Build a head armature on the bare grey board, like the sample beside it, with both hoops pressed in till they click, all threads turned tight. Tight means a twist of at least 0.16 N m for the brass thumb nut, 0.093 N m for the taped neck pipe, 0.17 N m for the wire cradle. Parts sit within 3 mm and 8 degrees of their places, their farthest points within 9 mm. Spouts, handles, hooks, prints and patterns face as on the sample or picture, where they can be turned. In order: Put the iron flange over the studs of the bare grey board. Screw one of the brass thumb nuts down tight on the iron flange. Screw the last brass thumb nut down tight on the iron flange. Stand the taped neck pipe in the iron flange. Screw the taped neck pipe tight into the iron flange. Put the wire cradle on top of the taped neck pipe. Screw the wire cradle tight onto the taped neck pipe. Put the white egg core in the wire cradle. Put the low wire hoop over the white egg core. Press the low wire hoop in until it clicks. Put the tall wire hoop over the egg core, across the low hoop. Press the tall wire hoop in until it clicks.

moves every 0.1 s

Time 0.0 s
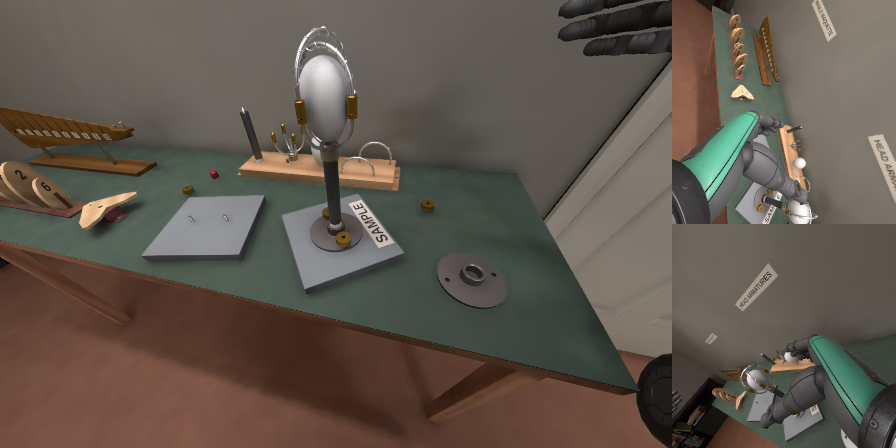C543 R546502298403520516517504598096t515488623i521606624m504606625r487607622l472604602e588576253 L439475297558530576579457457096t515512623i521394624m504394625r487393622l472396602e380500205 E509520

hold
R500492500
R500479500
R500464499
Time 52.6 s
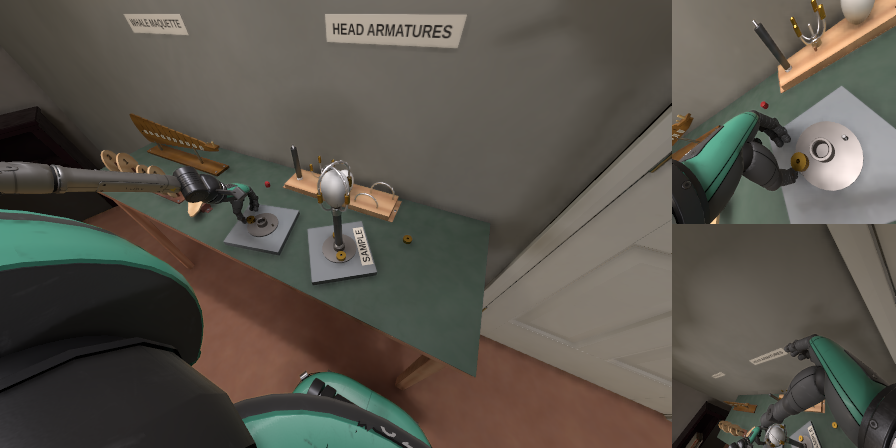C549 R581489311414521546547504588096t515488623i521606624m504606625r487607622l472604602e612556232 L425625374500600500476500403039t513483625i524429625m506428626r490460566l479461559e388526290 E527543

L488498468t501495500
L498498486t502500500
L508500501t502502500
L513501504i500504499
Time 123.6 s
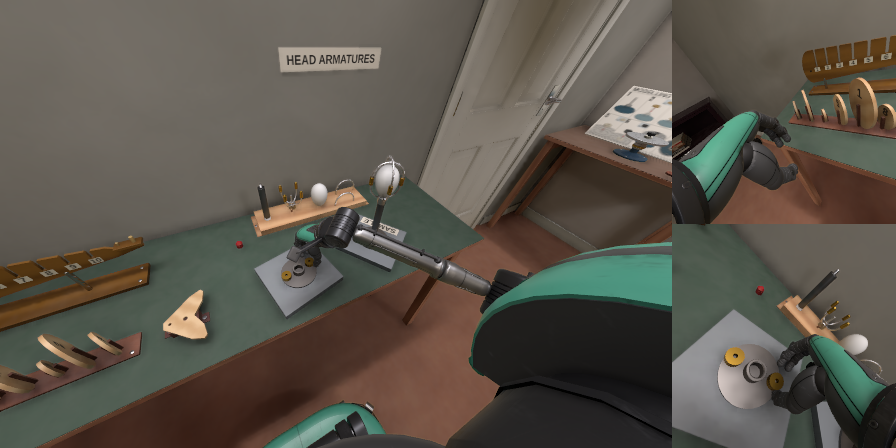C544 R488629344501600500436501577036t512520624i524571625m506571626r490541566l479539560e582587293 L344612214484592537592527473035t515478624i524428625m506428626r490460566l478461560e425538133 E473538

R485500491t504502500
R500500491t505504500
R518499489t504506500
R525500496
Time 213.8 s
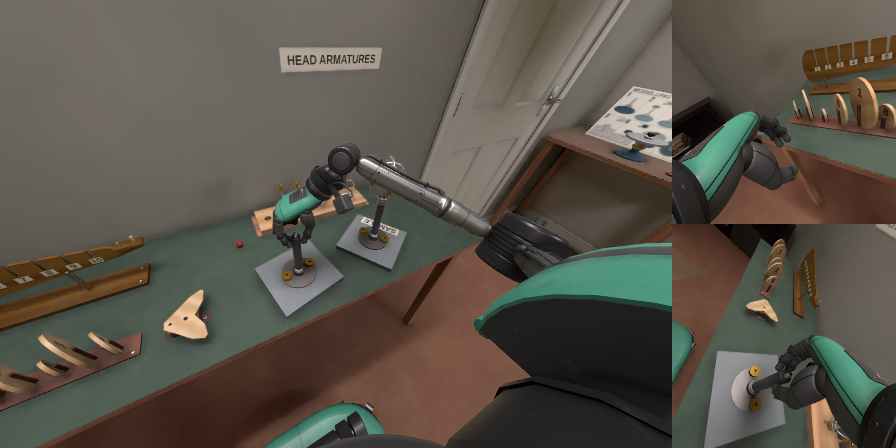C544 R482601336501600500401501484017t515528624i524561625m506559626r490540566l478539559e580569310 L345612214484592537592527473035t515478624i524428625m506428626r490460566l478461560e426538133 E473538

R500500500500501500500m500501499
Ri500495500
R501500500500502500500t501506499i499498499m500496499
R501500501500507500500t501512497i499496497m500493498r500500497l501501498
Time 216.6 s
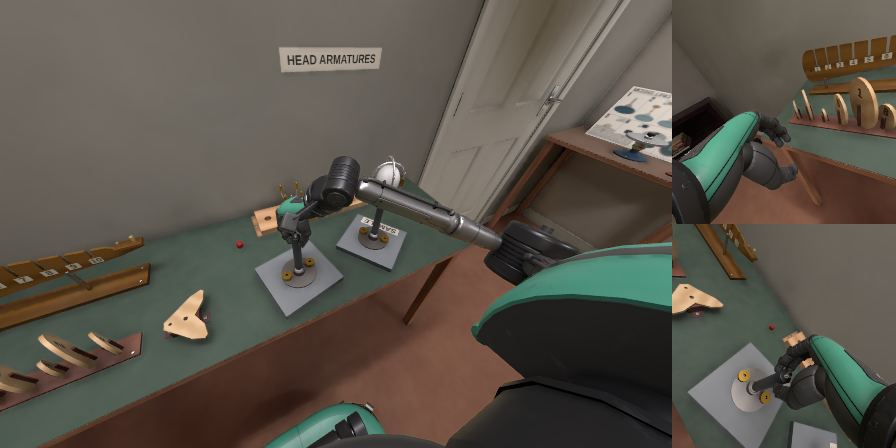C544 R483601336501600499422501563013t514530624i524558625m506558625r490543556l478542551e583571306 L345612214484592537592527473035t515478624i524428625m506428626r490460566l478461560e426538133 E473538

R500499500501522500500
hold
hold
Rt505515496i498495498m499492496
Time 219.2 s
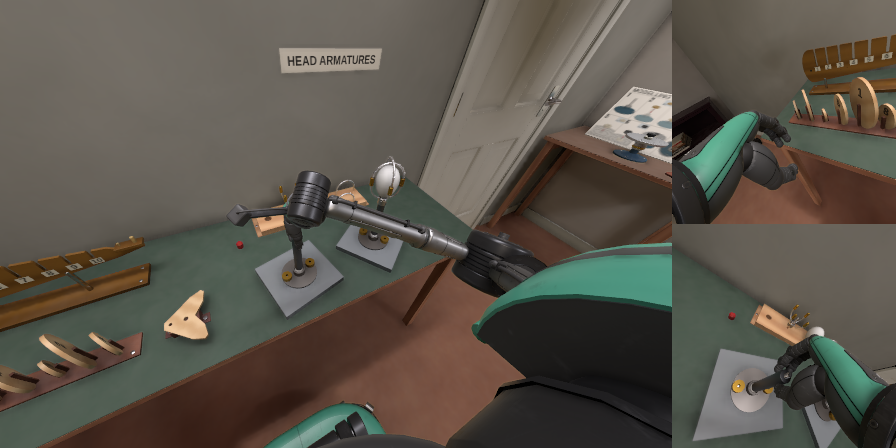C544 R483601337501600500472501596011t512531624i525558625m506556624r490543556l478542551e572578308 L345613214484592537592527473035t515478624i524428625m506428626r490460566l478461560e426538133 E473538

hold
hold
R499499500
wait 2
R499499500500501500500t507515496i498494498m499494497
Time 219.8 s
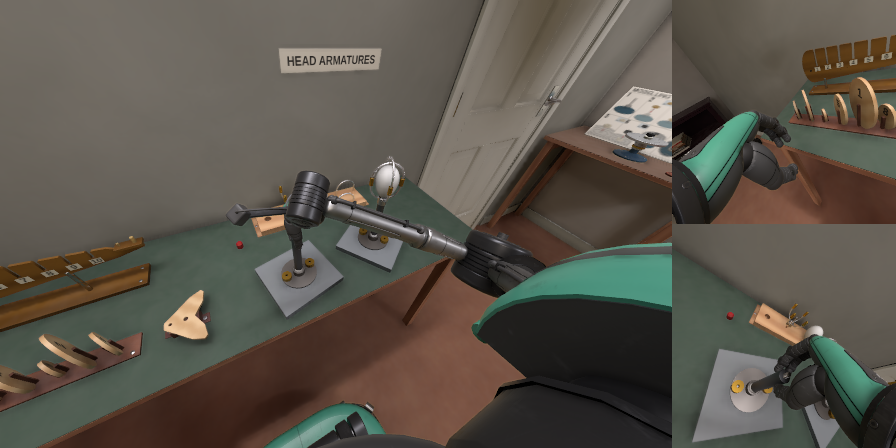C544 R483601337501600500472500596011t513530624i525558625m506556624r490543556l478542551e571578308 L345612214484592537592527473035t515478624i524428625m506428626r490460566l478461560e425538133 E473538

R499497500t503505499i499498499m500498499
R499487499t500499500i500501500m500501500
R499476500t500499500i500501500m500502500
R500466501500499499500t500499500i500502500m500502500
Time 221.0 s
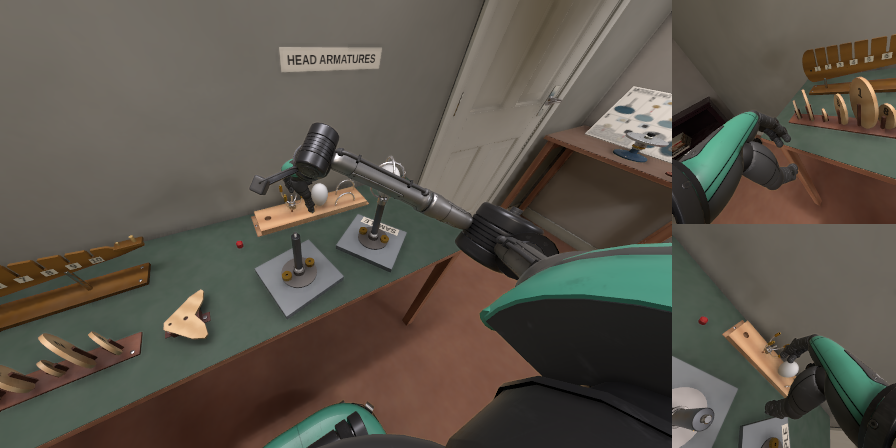C544 R483589363515596522440491580078t515500625i524593626m506592626r490539563l478539558e572568314 L345612214484592537592527473035t515478624i524428625m506428626r490460566l478461560e426538133 E473538

R485513544507484489500t500485498i500514499m500517499r500500502l500500502
R484516543508483489500i500509499m500511500l501500502
R482517543508483489500i500505499r500501501
R480520543508483489500m500502500r500501501
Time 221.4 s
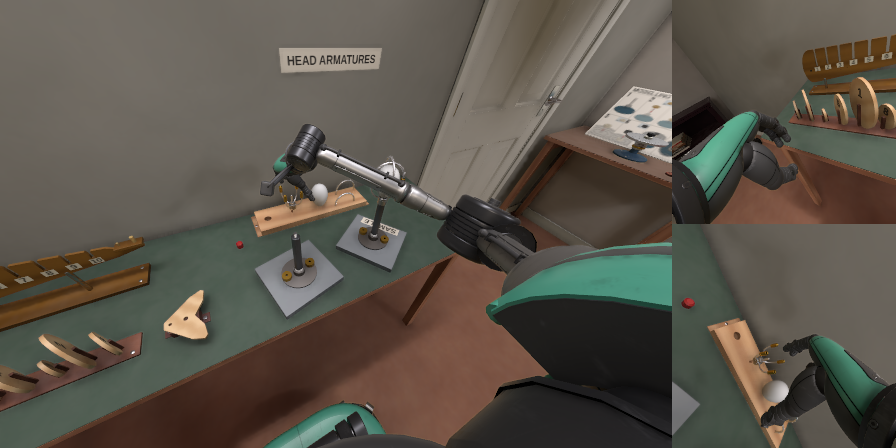C544 R477595381523590536423495563096t515488623i524605625m506606626r490540565l479539560e564566317 L345612214484592537592527473035t515478624i524428625m506428626r490460566l478461560e426538133 E473538

R480523544508484490500
R481526543508484491500r500500501
R484527540508485491500
R489524531507488493500
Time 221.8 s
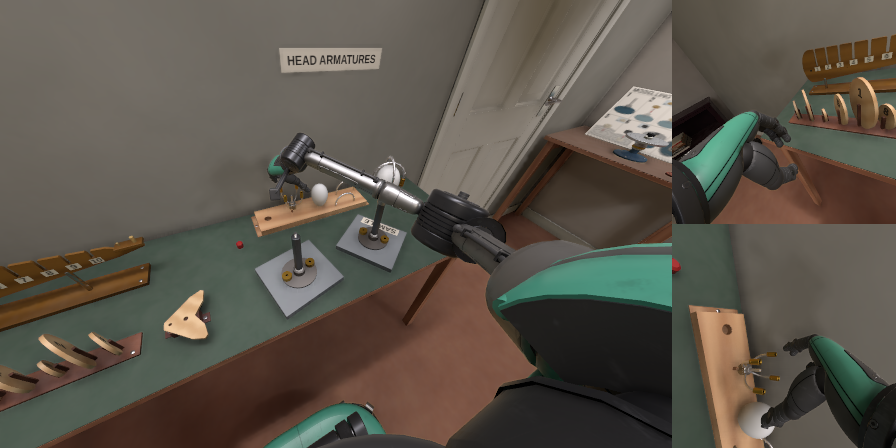C544 R470604398526583549411501545096t515488623i524606624m506607625r490540566l479539560e552565319 L345612214484592537592527473035t515478624i524428625m506428626r490460566l478461560e426538133 E473538

R494520521505491496500
R497511510503495499500
hold
hold
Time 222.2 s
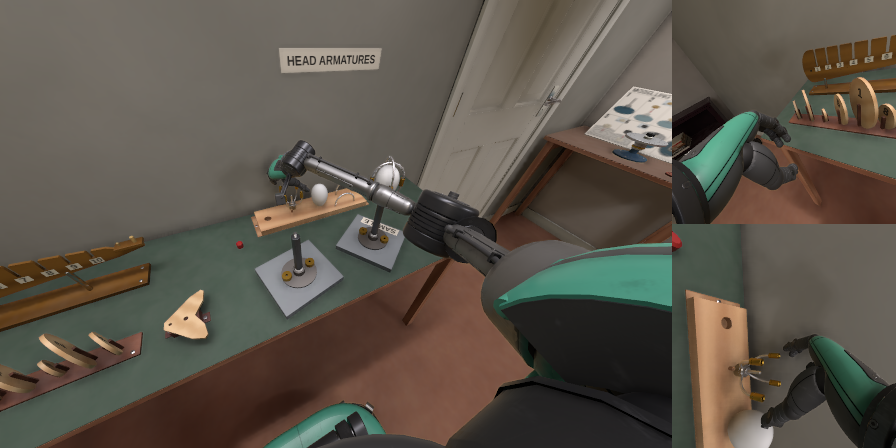C544 R469608403525581554408502540096t515488623i524606624m507604626r490540566l479539560e548565319 L345612214484592537592527473035t515478624i524428625m506428626r490460566l478461560e426538133 E473538

hold
Rm499504499
Rm499505499
hold
Rm499506499
hold
Rm499507499
R499504502t500511502i500492501m500496500
R499510504500500499500m500490500
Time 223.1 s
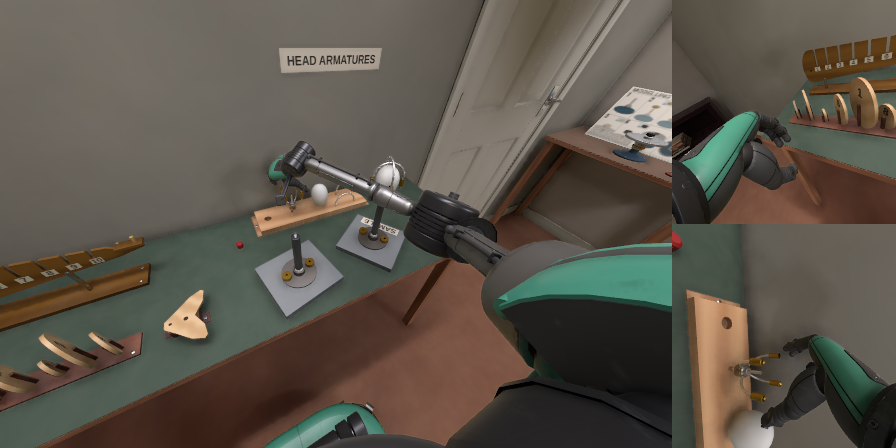C544 R469608403524581554408501539096t515489623i524604625m507603625r490540566l479539560e548566319 L345612214484592537592527473035t515478624i524428625m506428626r490460566l478461560e426538133 E473538

R499517505t500510502i500493501m500495500
R500517505t500505500i500495500m500495500
R501513504t500502500i500498500m500501500
Rt501507501i500497501m499499500r500500498l500500498
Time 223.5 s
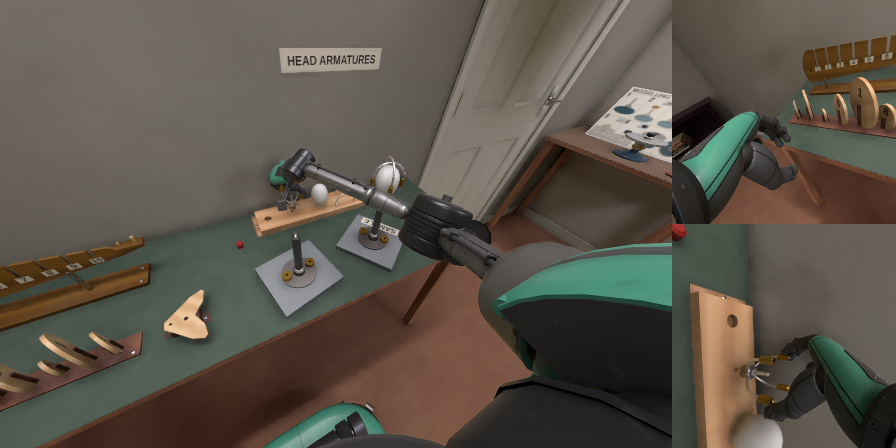C544 R469614404524580555408502539083t514498624i524597625m507594625r490540566l479539560e546567318 L345612214484592537592527473035t515478624i524428625m506428626r490460566l478461560e426538134 E473538

Rt502513502i499495501m499498500r500500497l500500497
Rt502514501i499493501m499497500
R501503502t502514501i499491501m499496500r500500497l501500497
Rm499496500r500500497
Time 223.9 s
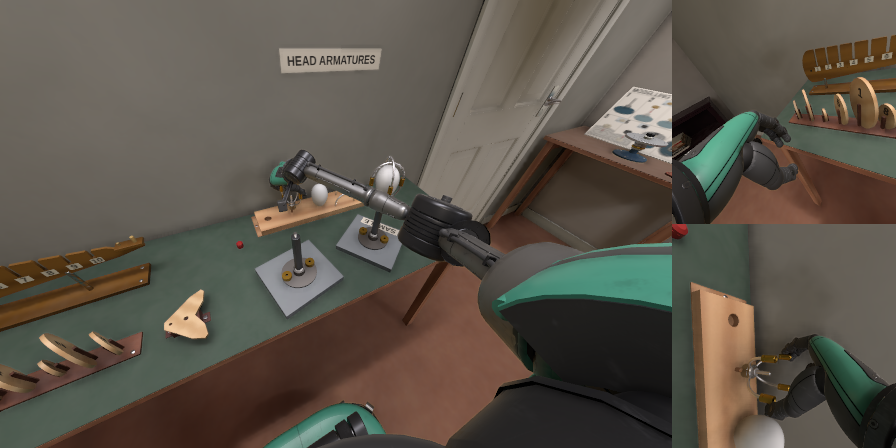C544 R469614404524580555408501539079t514501625i524597625m507593625r490540563l479539557e546567318 L345612214484592537592527473035t515478624i524428625m506428626r490460566l478461560e426538134 E473538

Rt502512501l501501498
Rr500500497l500500498
hold
Rr500500497l500500498
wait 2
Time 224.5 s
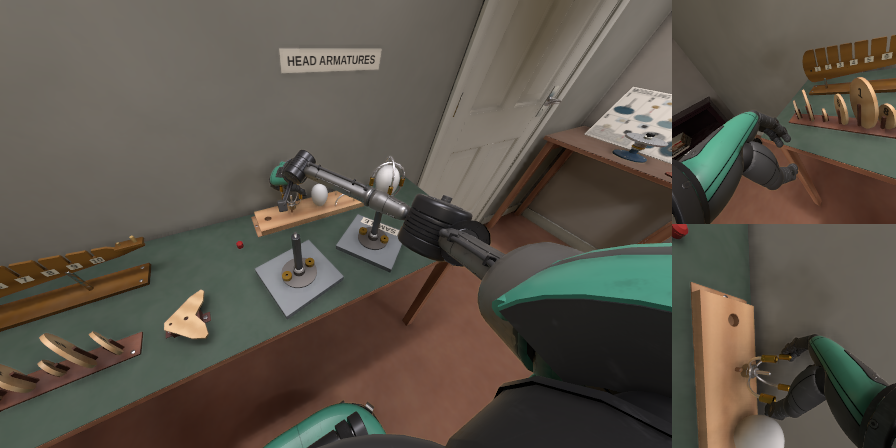C544 R469614404524580555408502539079t514501625i524597625m507593625r491540558l479540553e546567318 L345612214484592537592527473035t515478624i524428625m506428626r490460566l478461560e426538134 E473538

R501493502r499501499l500501498
R502482500e505491504
R504470490500504500500
R507465476500507500500t500512500i499490501r500501499l500501499
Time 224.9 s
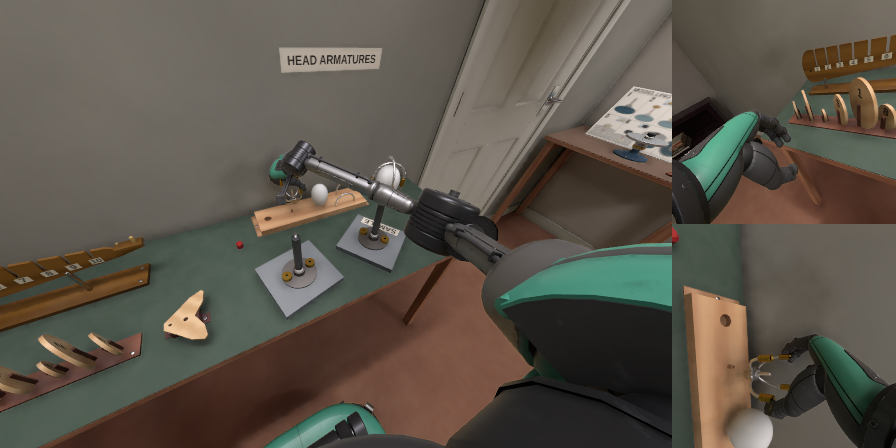C544 R470608403525580554408502540077t515502625i524597625m506591625r490540557l479541551e549565318 L345612214484592537592527473035t515478624i524428625m506428626r490460566l478461560e426538133 E473538

R509465461500509500500t500511500i499491501
R511466454500511500500t500509500i499492501r500502499
R511468450500512500500t500506501i499493501m501500500
R510469449500513500500t500504501i499494501m501501500
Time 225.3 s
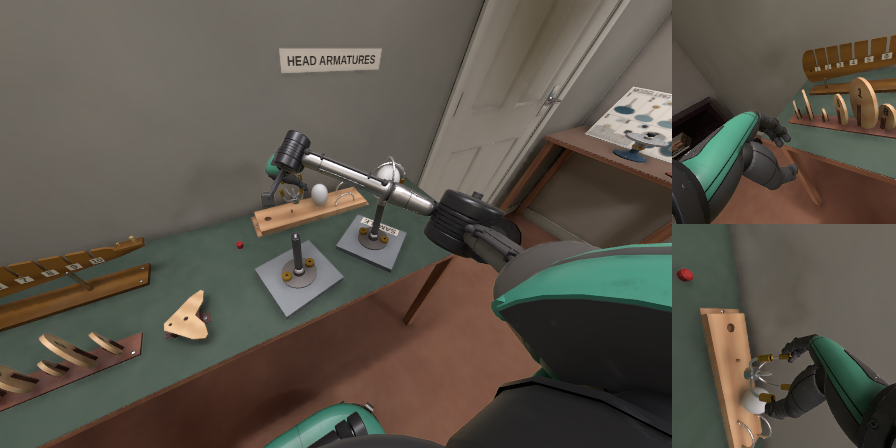C544 R475594384533580550416501554077t515502625i524598625m506591626r490542556l478542551e558565318 L345612214484592537592527473035t515478624i524428625m506428626r490460566l478461560e426538133 E473538

R509470448500513499500t500502501m501502500r500500501l500500501e507496501
R509469448500513499500t500503500i499495501r500500502l501499502
R509469448500513499500t500507500i499492501m500499500r500499503l501499503
R508471447499513500500t500513500i499490501m500496500r500500501l501500501
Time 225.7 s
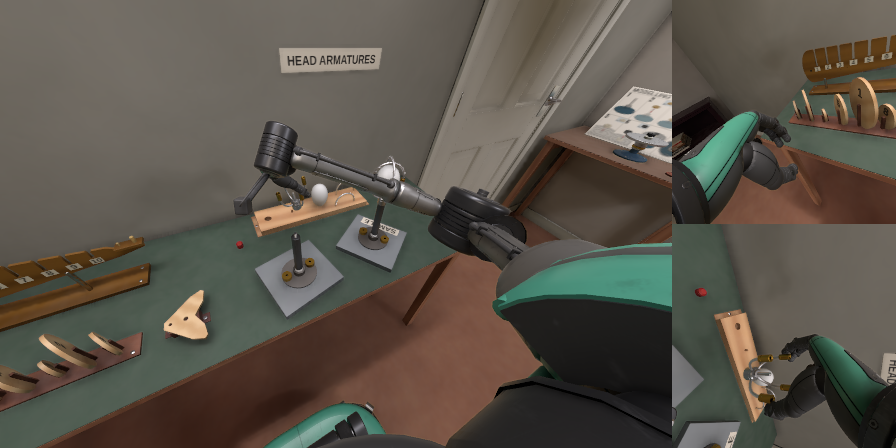C544 R479582363541580544426500568078t515501625i524597625m506592626r490542559l479541553e559564319 L345612214484592537592527473035t515478624i524428625m506428626r490460566l478461560e426538133 E473538

R508472447499513500500r500501499l500501499
R507473448499513499500t500510501i499492501e482491505
R505477453500511499500t500491500i500503500m500504500r500498508l501498507e488465513
R504483460500510499500i501505499e496435517
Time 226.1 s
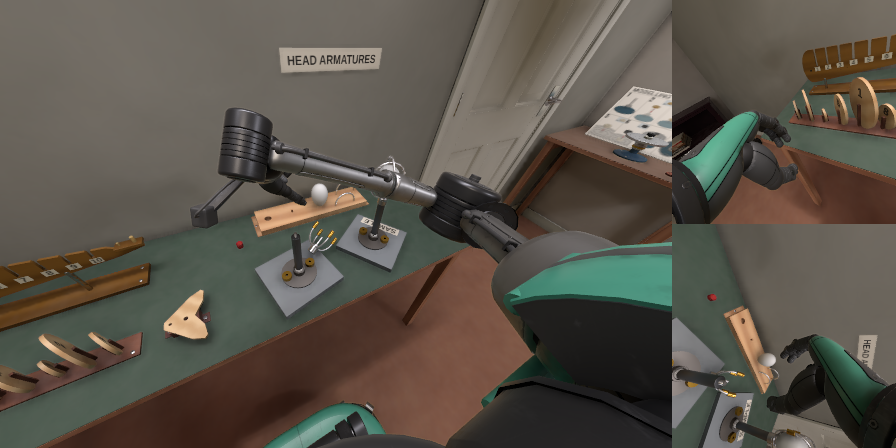C544 R481572343547580538437500578069t515507625i523591626m506591626r490541561l479540555e554558321 L345612214484592537592527473035t515478624i524428625m506428626r490460566l478461560e426538133 E473538

R506489472500508499500t500490499e500434513
R505494486l500500502e500461505
R502499495i500501500e499488501
hold
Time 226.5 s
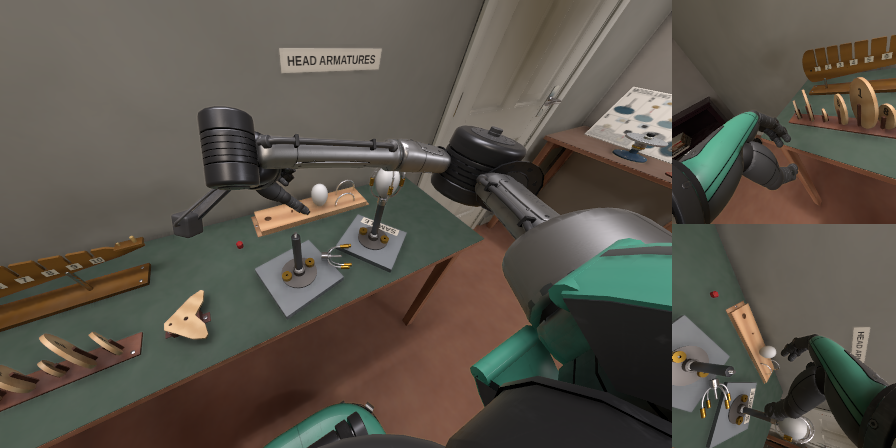C544 R482570338550579535442500581078t515500624i524594625m506593626r490540566l479539560e554541324 L345612214484592537592527473035t515478624i524428625m506428626r490460566l478461560e426538133 E473538

hold
hold
hold
hold
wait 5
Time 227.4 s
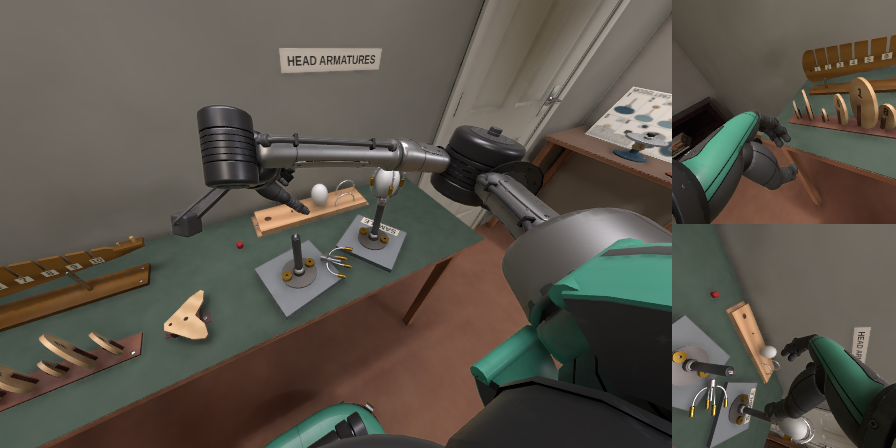C544 R482570338550579535442501581078t515500624i524594626m506593626r490540566l479539560e554541324 L345612214484592537592527473035t515478624i524428625m506428626r490460566l478461560e426538133 E473538

R503503502502501503500t500498500i500502500m500502500
R505506503504502507500t500492500i500507500m500508500e513498499
R508509505506503511500t501488499i499508500m500513500e521497499
R509511506508504514500i499507499e524500498
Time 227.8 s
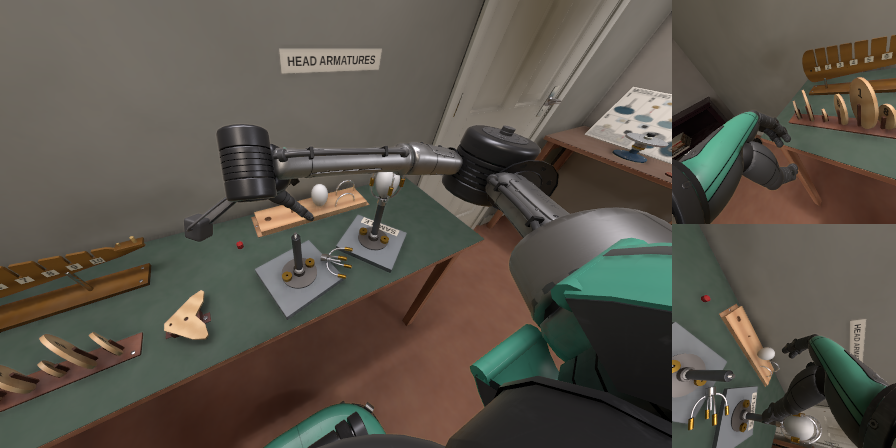C544 R484573340542582539445489583096t515491624i524602625m507603626r490540566l479539560e558541324 L345612214484592537592527473035t515478624i524428625m506428626r490460566l478461560e426538133 E473538

R511514507508505516500i500505499
R512515507508505517500
R513517507508505517500
R514519506507505517500
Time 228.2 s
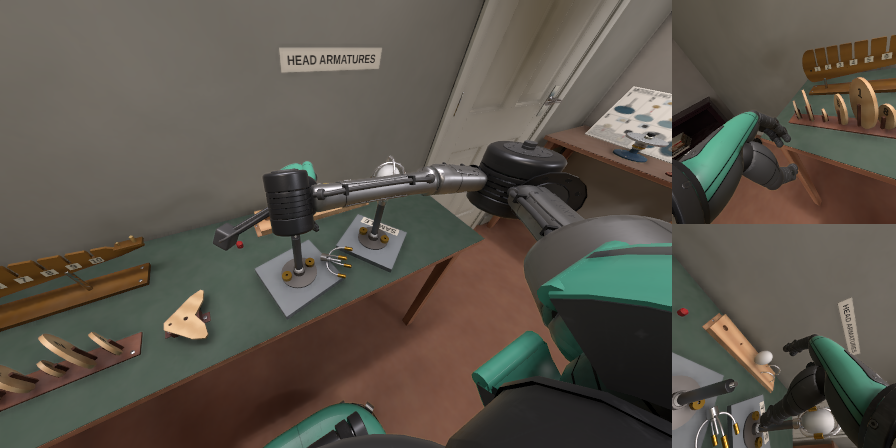C544 R488578342528585545454471584096t516488623i524605625m507606626r490540566l479539560e569545322 L345612214484592537592527473035t515478624i524428625m506428626r490460566l478461560e426538133 E473538

R516522506505506518500
R518526506502506518500
R520530506499507517500
R522533505496508517500
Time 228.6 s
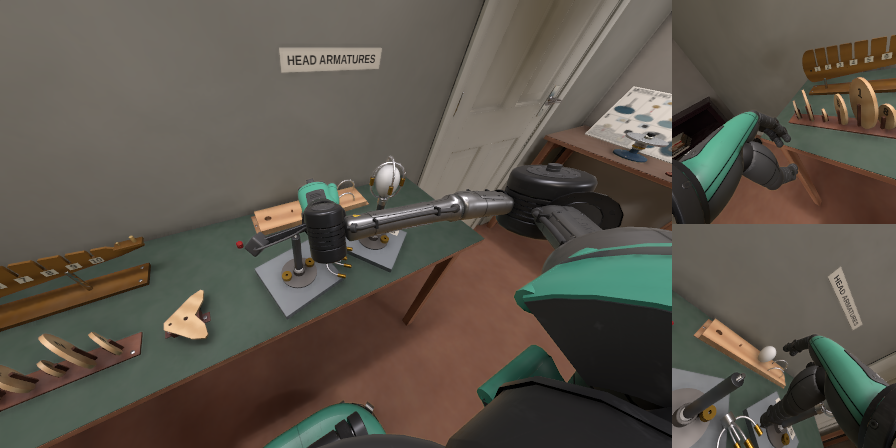C544 R495590345509588546473458587096t516488623i524605625m507606626r490540566l479539560e581550316 L345612214484592537592527473035t515478624i524428625m506428626r490460566l478461560e426538133 E473538

R523535502495508517500
R524536499494508516500
R524536497494509516500
R524536494494510516500
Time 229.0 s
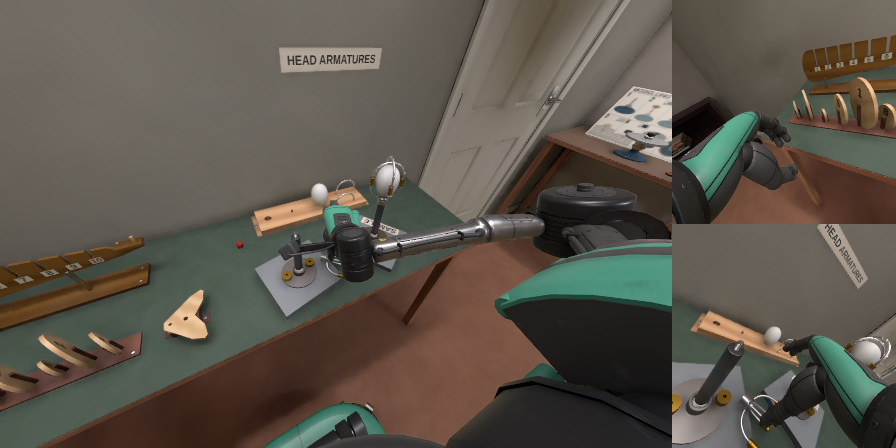C544 R504605344493592538493461592096t516488623i524605625m507606626r490540566l479539560e592553309 L345612214484592537592527473035t515478624i524428625m506428626r490460566l478461560e426538133 E473538

R525537492495511515500
R525537491495511514500
R524534491498510514500
R522530492501509514500
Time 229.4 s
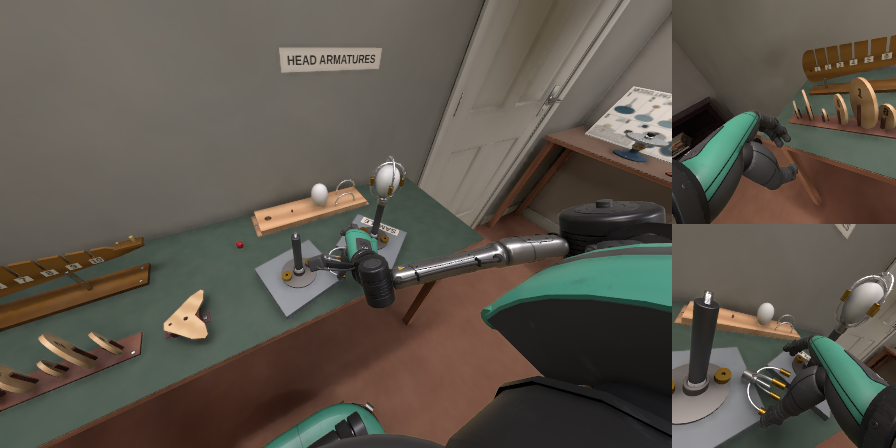C544 R513619340479591536514466593096t516488623i524605625m507606626r490540566l479539560e600555302 L345612214484592537592527473035t515478624i524428625m506428626r490460566l478461560e426538133 E473538

R518523494503507511500
R512515496503505507500
R505507498502503503500
hold
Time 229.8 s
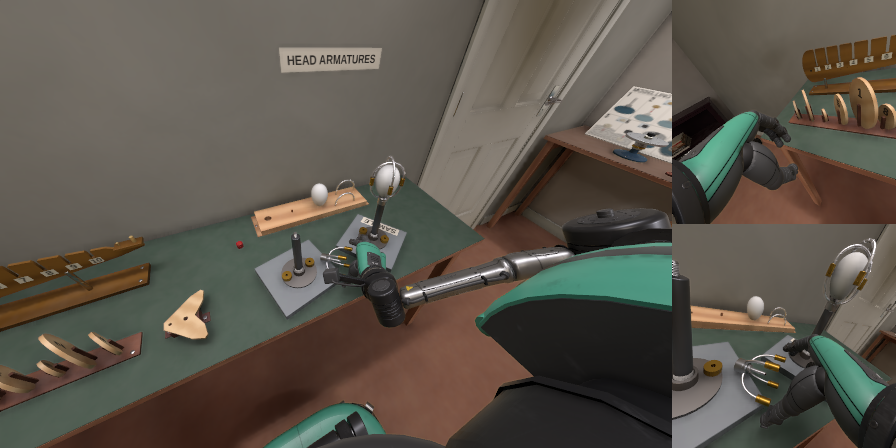C544 R517624339474587541523464591096t516488623i524605625m507606626r490540566l479539560e602557299 L345612214484592537592527473035t515478624i524428625m506428626r490460566l478461560e426538133 E473538

R500500500
R500500500500500500500
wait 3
R500504502t499507502i500497501m500497500
R499508505500500501500t499509502i500491501m500492500
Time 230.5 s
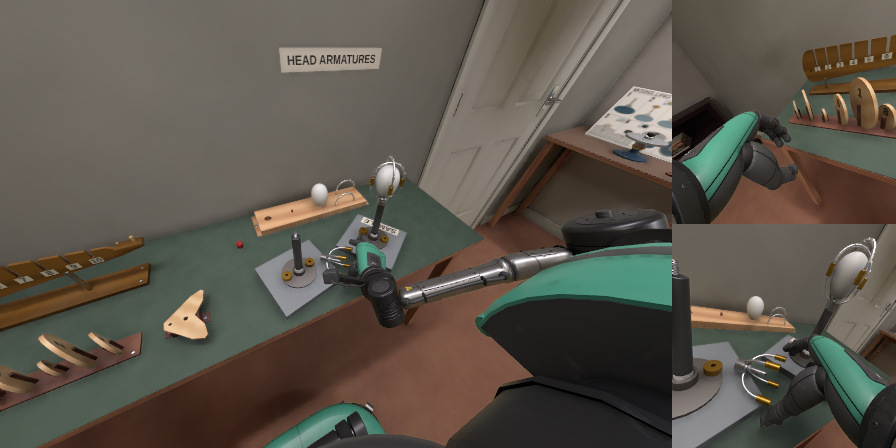C544 R517625339474587541523464591096t516489623i524605625m507606626r490540566l479539560e601557300 L345612214484592537592527473035t515478624i524428625m506428626r490460566l478461560e426538133 E473538

R498511506t499508501i500489501m500488500e494503504
R497510505i500497500
R498506503t500498500i500503500m500496500
Rt500502501i500499501m500501500
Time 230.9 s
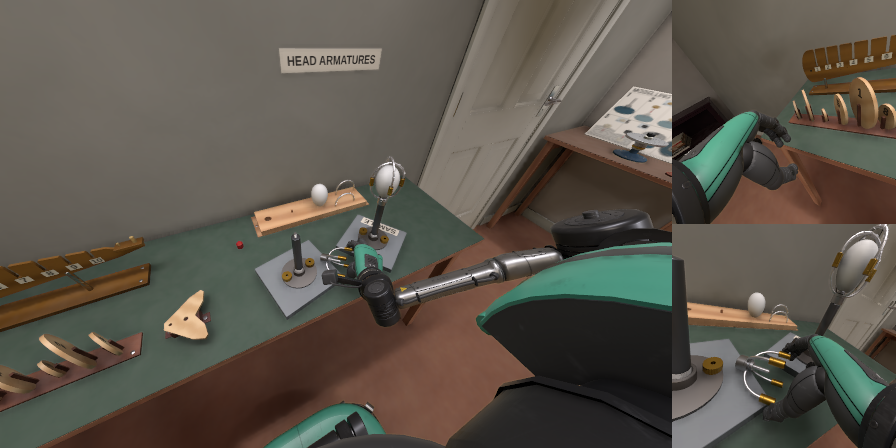C544 R516629341473587541523464591087t515495624i524599626m506595626r490540566l479539560e600558301 L345612214484592537592527473035t515478624i524428625m506428626r490460566l478461560e426538133 E473538

Rt500508502i500494501m500499500r500500498l500500498
Rt501515502i499491501m500496500r500500497
R500500500m500495500l501500497
Rt501512501i499492501r500500497
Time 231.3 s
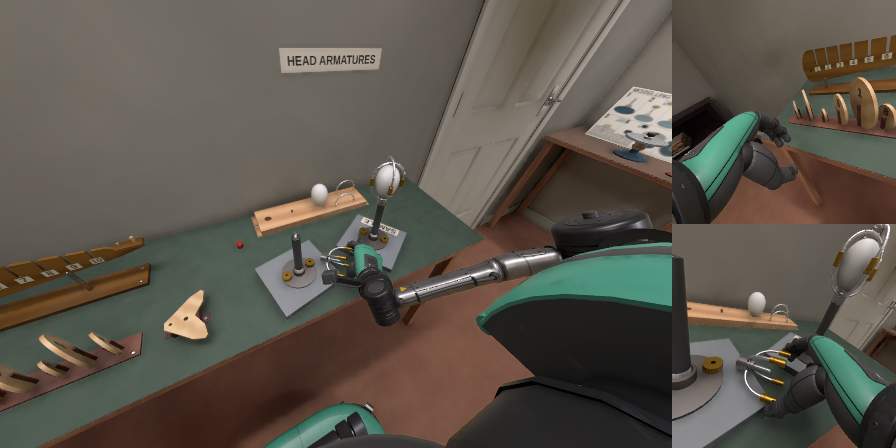C544 R516629341473587541523465591082t515499626i524599625m506592626r490540564l479539558e600558301 L345612214484592537592527473035t515478624i524428625m506428626r490460566l478461560e426538133 E473538

Ri499490501m500498500r500500497l501500497
Rt501509501
Rr500500497l500500498
Rr500500497l500500498
hold
Rt501510501r500501498l500501498
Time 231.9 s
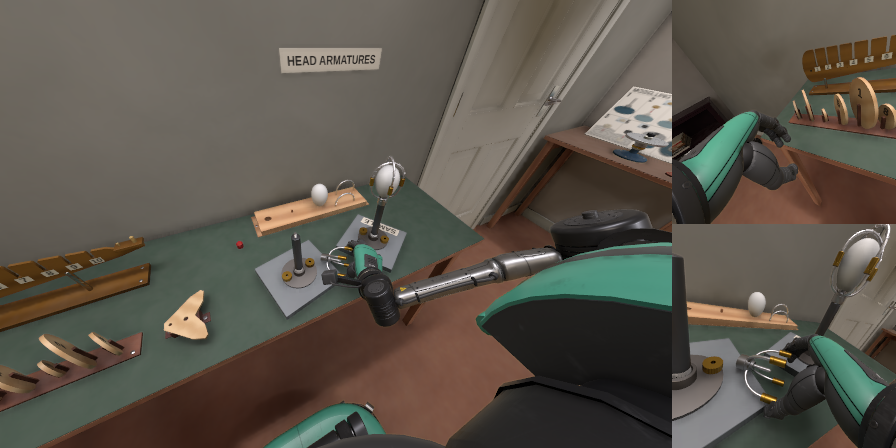C544 R516629341473587541523464591080t514499625i524598625m506590626r491540558l479540553e600559301 L345612214484592537592527473035t515478624i524428625m506428626r490460566l478461560e426538133 E473538

hold
R500498500
R500496500r499501499l500501499
R500494500501500499500
R500491500501499497500
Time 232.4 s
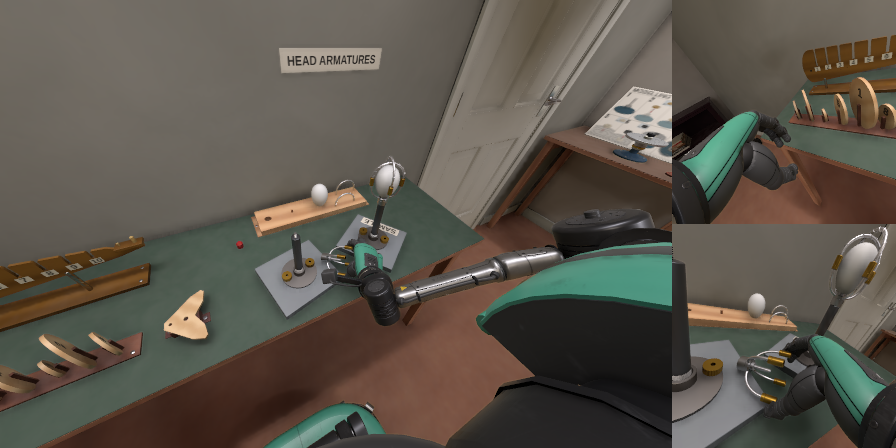C544 R516627341474587542523464590080t514499625i524598625m506590626r490541557l479541552e600558301 L345612214484592537592527473035t515478624i524428625m506428626r490460566l478461560e426538133 E473538

R499489500501497495500r500501499l500501499
R499487501501496493500
R499488501501494489500
R498488501502492485500
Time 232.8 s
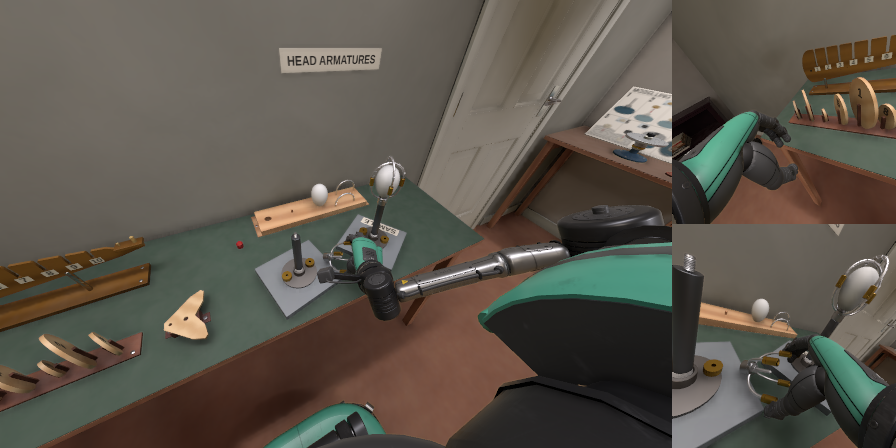C544 R516623341482589541512460591080t514499625i524598625m506590626r490542556l478542551e600556301 L345612214484592537592527473035t515478624i524428625m506428626r490460566l478461560e426538133 E473538

R498489501502491482500
R497489500502490481500
R497489501503490481500
R498490501503490482500
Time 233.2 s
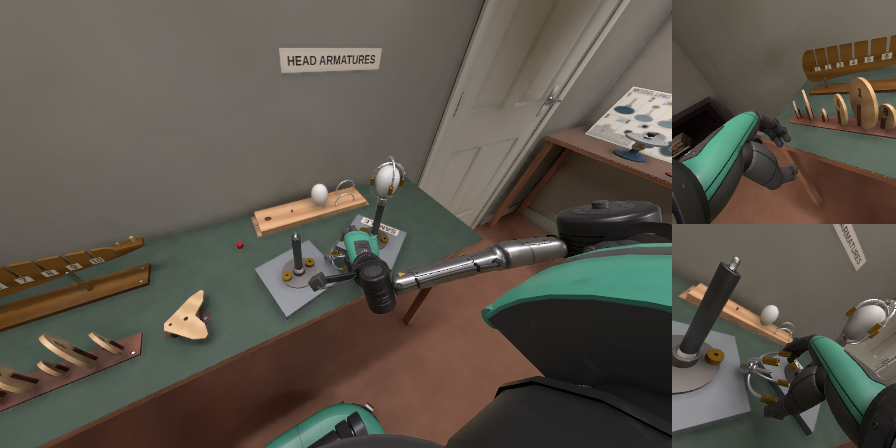C544 R515618342500590543489457590080t514499625i524598625m506590626r490542556l478542551e599555302 L345612214484592537592527473035t515478624i524428625m506428626r490460566l478461560e426538133 E473538

R498490501503490482500
R498490500502490481500e495495506
R497490500502490481500
R497490500502490481500
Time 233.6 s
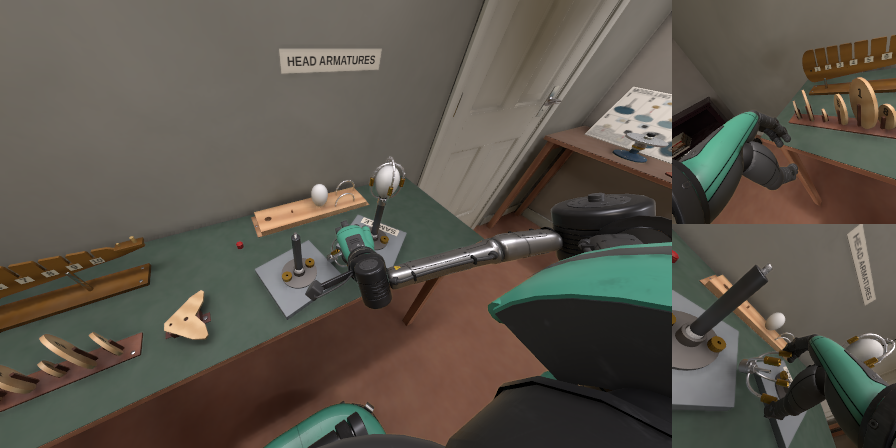C544 R515615342517587547465461585080t514499625i524598625m506590626r490542556l478542551e598554305 L345613214484592537592527473035t515478624i524428625m506428626r490460566l478461560e426538133 E473538

R498491500502490482500
R498491500503490482500
R498491501503490481500
R498491500502490481500
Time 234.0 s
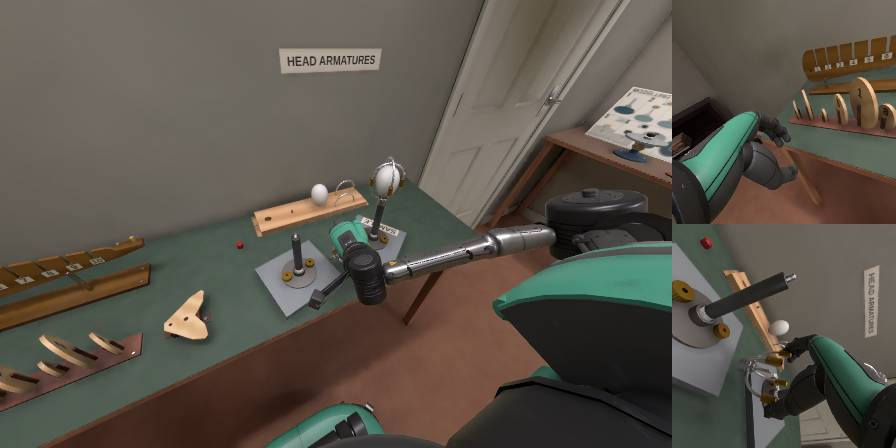C544 R515611343531579553445470578080t514499625i524598625m506590626r490542556l478542551e596554306 L345613214484592537592527473035t515478624i524428625m506428626r490460566l478461560e426538133 E473538

R498491500502490481500
R498491500502490482500
R499492500503490482500
R499494500503490482500e494496506
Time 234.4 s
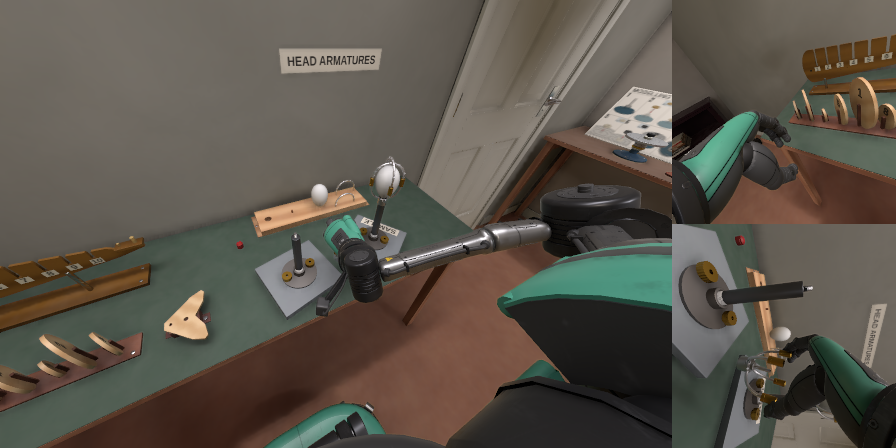C544 R515607343542567561428484568080t514499625i524598625m506590626r490542556l478542551e594553308 L345613214484592537592527473035t515478624i524428625m506428626r490460566l478461560e426538133 E473538

R499497499502490481500
R499500499502490481500
R499501499502492484500
R500501500501495491500
